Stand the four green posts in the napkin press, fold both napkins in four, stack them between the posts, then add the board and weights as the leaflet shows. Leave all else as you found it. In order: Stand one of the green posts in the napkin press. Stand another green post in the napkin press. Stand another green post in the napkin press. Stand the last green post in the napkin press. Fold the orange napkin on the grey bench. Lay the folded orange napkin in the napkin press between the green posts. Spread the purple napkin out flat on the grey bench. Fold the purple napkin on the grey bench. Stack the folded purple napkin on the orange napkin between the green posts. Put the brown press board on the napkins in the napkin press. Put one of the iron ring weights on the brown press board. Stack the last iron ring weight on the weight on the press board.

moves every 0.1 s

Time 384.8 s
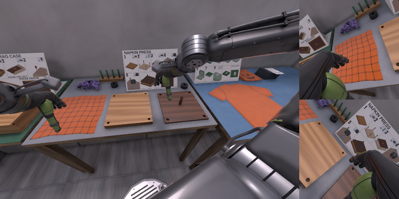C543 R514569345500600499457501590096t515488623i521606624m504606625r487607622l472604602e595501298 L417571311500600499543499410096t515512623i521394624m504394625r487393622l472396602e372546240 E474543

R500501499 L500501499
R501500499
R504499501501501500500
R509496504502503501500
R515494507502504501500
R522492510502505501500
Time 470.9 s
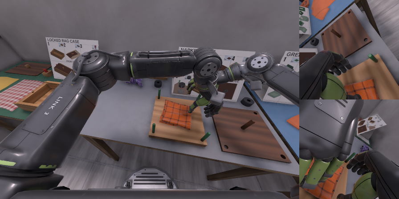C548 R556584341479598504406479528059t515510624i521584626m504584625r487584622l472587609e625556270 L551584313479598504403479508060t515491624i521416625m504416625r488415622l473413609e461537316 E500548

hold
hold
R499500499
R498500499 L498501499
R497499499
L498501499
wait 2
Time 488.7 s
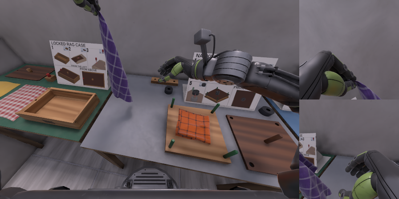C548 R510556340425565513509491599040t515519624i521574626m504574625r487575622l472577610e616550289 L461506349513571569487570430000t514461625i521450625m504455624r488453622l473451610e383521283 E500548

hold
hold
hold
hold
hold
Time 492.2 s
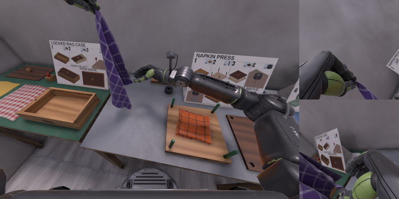C548 R481570356407535486485500599036t515521624i521572625m504572625r487573622l472575610e598567304 L461506349557571541442570458000t513461625i521451625m504455625r488453622l473451610e377536280 E500548

L500502503500516500500
L500501502501514500500
L501501501500511500500
L502501501500507500500
hold
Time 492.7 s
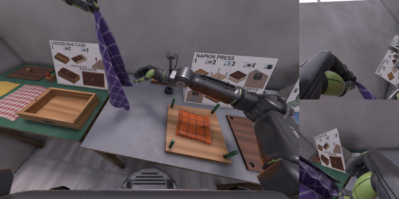C548 R481570356407535486485500599036t515521624i521572625m504572625r487573622l472575610e598567304 L461506349564571529436571471000t513461625i521451625m504455625r488453622l473451610e380538285 E500548

hold
hold
hold
hold
R502502502 L501501500
hold
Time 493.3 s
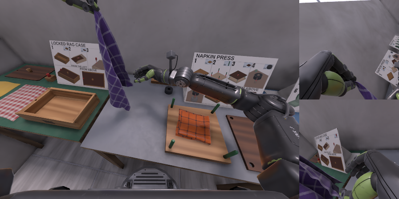C548 R482570356407535486485500599036t515521624i521572625m504572625r487573622l472575610e598567304 L461506349564571529436571471000t513461625i521451625m504455625r488453622l473451610e380538285 E500548

hold
hold
hold
hold
hold
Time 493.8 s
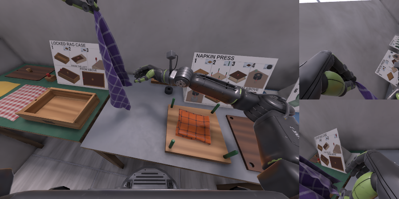C548 R482570356407535486485500599036t515521624i521572625m504572625r487573622l472575610e598567304 L461506349564571529436571471000t513461625i521451625m504455625r488453622l473451610e380538285 E500548

hold
hold
hold
hold
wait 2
R502501496499502500500t500498500i500502500m500503500r500502500l500502500
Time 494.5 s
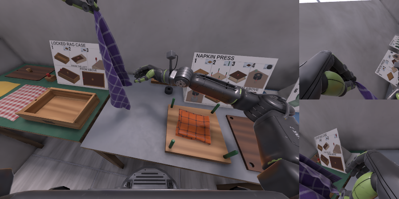C548 R482570356407535486485500599036t515521624i521572625m504572625r487573622l472575610e598567304 L461506349564571529436571471000t513461625i521451625m504455625r488453622l473451610e380538285 E500548

R503500492499506500500
R505499486500511500500m500502500
R507498481500516500500
R507497480500518500500
R504497482500516501500
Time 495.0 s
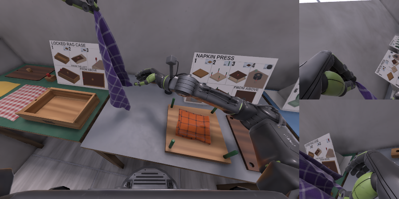C548 R484569349407535506507500600040t515519624i521574625m504574625r487575622l472577610e598577300 L461506349564571529435571471000t513461625i521451625m504455625r488453622l473451610e380538285 E500548

R498501489500511501500
R491505496500506500500
R486507501e482503510
R485508503e482501510
R485507504500500500500e482502509
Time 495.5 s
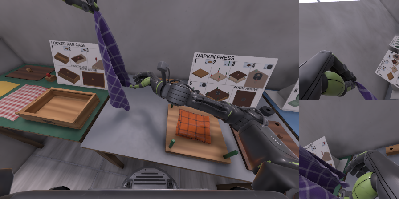C548 R479570347408535517518500598040t515519624i521574625m504574625r487575622l472577610e590582303 L461506349564571529436571471000t513461625i521451625m504455625r488453622l473451610e380538285 E500548

R486507503e482502508
R492506502
R498503501 L502501501
hold
R501501501t500505500i500495500m500495500r500495500l500496500
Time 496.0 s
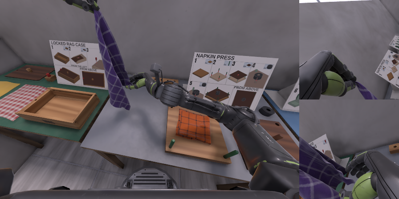C548 R475571347408535517518500598040t515519624i521574625m504574625r487575622l472577610e586583304 L461506349564571529435571471000t513461625i521451625m504455625r488453622l473451610e380538285 E500548

hold
R500502501i500495500m500495500r500495500
Rt500504500i500495500m500495500r500494500l500496500
Ri500495500m500495500r500495500l500496500
Rt500503500i500495500m500495500r500494500l500495500
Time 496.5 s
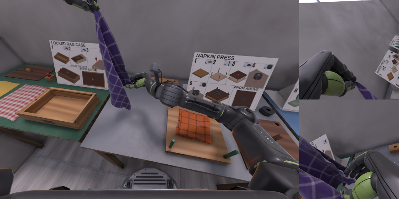C548 R475571347408535517518500598026t515525624i521566626m504567625r487567622l472571610e586583304 L461506349564571529436571471000t513461625i521451625m504455625r488453622l473451610e380538285 E500548

Rt500503500i500494500m500495500r500494500l501494500
Rt500504500i500494500m500495500r500494500l501494500
Ri500494500m500495500r500494500l500494500
Rt500504500i500494500m500495500r500494500l500494500
Rt500504500i500494500m500495500r500494500l500494500
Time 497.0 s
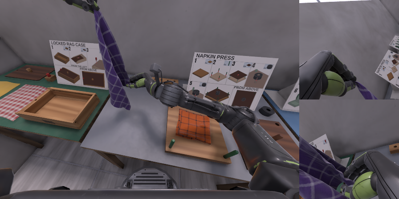C548 R475571347408535517518500598013t515530624i521558626m504559625r487558622l472562610e586584304 L461506349564571529436571471000t513461625i521451625m504455625r488453622l473451610e380538285 E500548

Rt500504500i500494500m500495500r500494500l500494499
Rt500504500i500494500m500495500r500495500l500494499
Rt500504500m500495500l500495500
Rt500505500i500496499m500495500r500496499l500495500
Rt500505500i500495499m500494500r500495500l500495500
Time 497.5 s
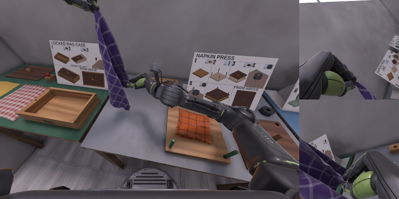C548 R475571347408535517518500598000t515536624i521550626m504551626r487551622l472553609e586584304 L461506349564571529436571471000t513461625i521451625m504455625r488453622l473451610e380538285 E500548

Rt500505500m500495500l500496500
Rt500506500r500498500
Rt500504499
Rt501508497i499495498m501497498
Rt502513496i499493498m501496498
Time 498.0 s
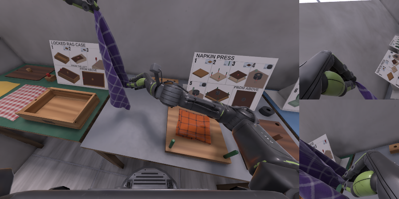C548 R475571347408535517518500598000t514536625i522548625m504548626r487547622l472549609e586584304 L461506349564571529436571471000t513461625i521451625m504455625r488453622l473451610e380538285 E500548

Rt502516495i499492497m501495497
hold
Ri498492497
R500502501
hold
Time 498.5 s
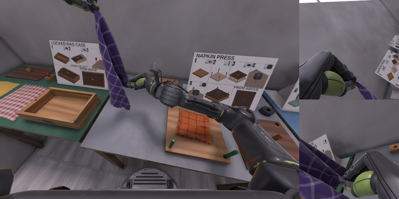C548 R475571347408535517518500598000t514538625i521548625m504548626r487547622l472549609e586584304 L461506349564571529436571471000t513461625i521451625m504455625r488453622l473451610e380538285 E500548

R500502501
hold
R500502501
hold
R500502501
R500502502
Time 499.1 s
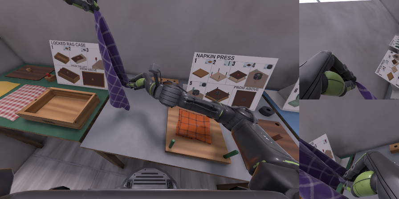C548 R474571347408535517518500598000t514538625i521548625m504548626r487547622l472549609e585584304 L461506349564571529436571471000t513461625i521451625m504455625r488453622l473451610e380538285 E500548

hold
R500502501
hold
hold
hold
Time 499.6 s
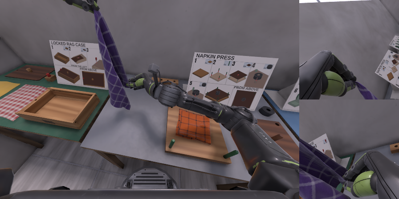C548 R474572348408535517518500598000t514538625i521548625m504548626r487547622l472549609e585584305 L461506349564571529436571471000t513461625i521451625m504455625r488453622l473451610e380538285 E500548

hold
R500501501
hold
hold
hold
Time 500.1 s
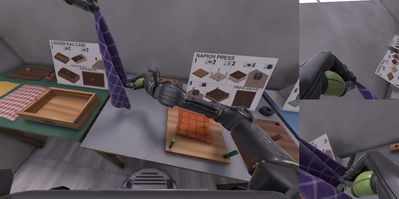C548 R473572348408535517518500598000t514538625i521548625m504548626r487547622l472549609e585584305 L461506349564571529436571471000t513461625i521451625m504455625r488453622l473451610e380538285 E500548

R504498505501501498500 L499505507498498500500
R508494512502502495500 L495509515497495500500
R512488521504503490500 L490516526495492499500
R515483527505503487500 L487521534493490498500
R516481530506503485500e501463513 L485524538493488497500e499503501
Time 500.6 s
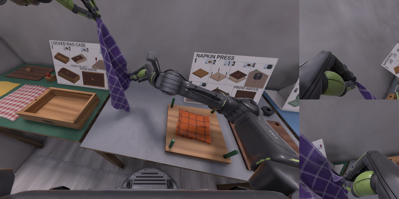C548 R478566357415548523521491597000t513538625i521548625m504548626r487547622l472549609e586576308 L456513361562572531442569457000t513461625i521451625m504455625r488453622l473451610e380540286 E500548

R517482531506504485500e499463511 L485524538493488498500e501501502
R517482531506504485500e497466509 L485523538493488498500e503501504
R517481531506504485500e496468508 L486523538492488498500
R517481530506504485500 L485523538492487498500
R516482530506504485500 L485523538493487498500
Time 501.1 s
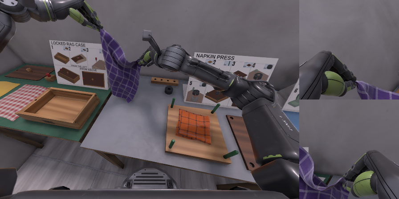C548 R487558372432564534523475594000t513538625i521548625m504548626r487547622l472549609e586559312 L448524379558574534455564438000t513461625i521451625m504455625r488453622l473451610e382541289 E500548

R516482530506504485500 L485524538493488498500
R516482530506504486500 L485524538493488498500
R516483530506504486500 L485523537493487498500
R516483529506504485500e489474503 L486523537493487498500
R515484527506504486500e487474503 L486521535493488498500
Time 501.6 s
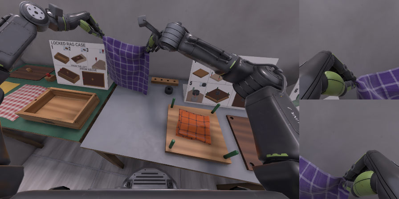C548 R496547390457577547520457588000t513538625i521548625m504548626r487547622l472549609e581546314 L438538401552577536475555420000t513461625i521451625m504455624r488453622l473451610e389542296 E500548

R514485525506503488500 L488519531494490498500
R511490518504502491500 L491514522496492499500e511496509
R507494511503502494500 L495509514497495500500
R504498504 L498503506
L500502501500499500500
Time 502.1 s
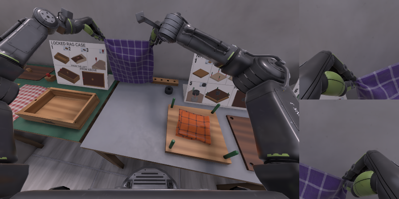C548 R500543398468579552517450585000t513538625i521548625m504548626r487547622l472549609e578541314 L435543410550579536484550415000t513460625i521450625m504455625r488453622l473451610e395541301 E500548

R502500500
hold
hold
hold
B493497500
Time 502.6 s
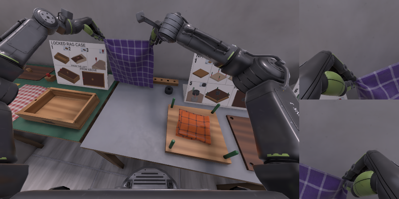C548 R500543398468579553517450585000t514538625i521548625m504548626r487547622l472549609e578541314 L435543410550578537484550415000t512460625i521451625m504454625r488453622l473451610e395541301 E500548

B481491500
B467484500
B459479500
B458479500
B465483500
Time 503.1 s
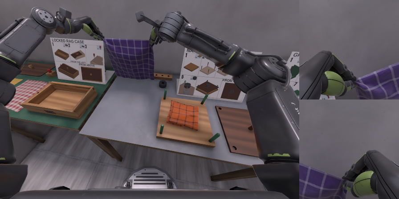C548 R500542397467578553517450585000t514538625i521548625m504548626r487547622l472549609e575540317 L434541409550578537484550415000t512460625i521451625m504453625r488453622l473451610e391541303 E500548

B479490500
hold
hold
L499505505
hold
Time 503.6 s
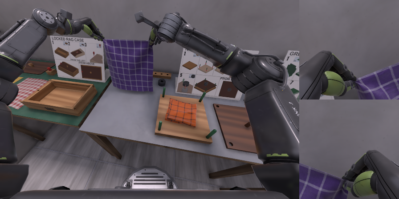C548 R500544397468579552517451585000t514538625i521548625m504548626r487547622l472549609e577540312 L434544410550579536484549414000t512460625i521451625m504453626r488453622l473451610e394541299 E500548

hold
R503496493
hold
hold
hold
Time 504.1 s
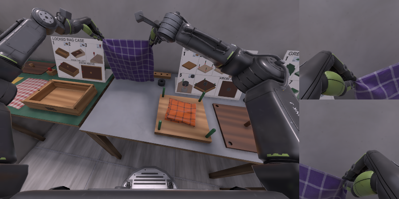C548 R500543397468579553517450585000t514538625i521548625m504548626r487547622l472549609e577540314 L434543409550578537484550415000t512460625i521451625m504453626r488453622l473451610e393541300 E500548

hold
hold
hold
hold
hold
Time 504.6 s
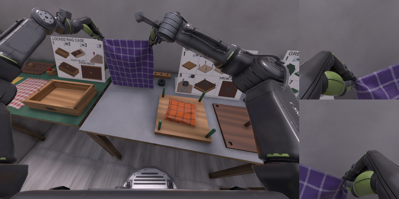C548 R500543397468579553517450585000t514538625i521548625m504548626r487547622l472549609e577540314 L434543409550578537484550415000t512460625i521451625m504453626r488453622l473451610e393541300 E500548

hold
hold
hold
hold
hold
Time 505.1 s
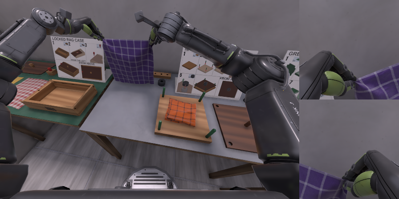C548 R500543397468579553517450585000t513538625i521548625m504548626r487547622l472549609e577540314 L434543409550578537484550415000t512460625i521451625m504453626r488453622l473451610e393541300 E500548

hold
hold
hold
hold
hold
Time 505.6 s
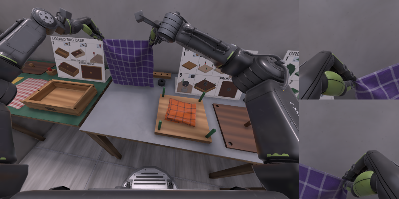C548 R500543397468579553517450585000t513538625i521548625m504548626r487547622l472549609e577540314 L434543409550578537484550415000t512460625i521451625m504453626r488453622l473451610e393541300 E500548

hold
hold
hold
hold
hold
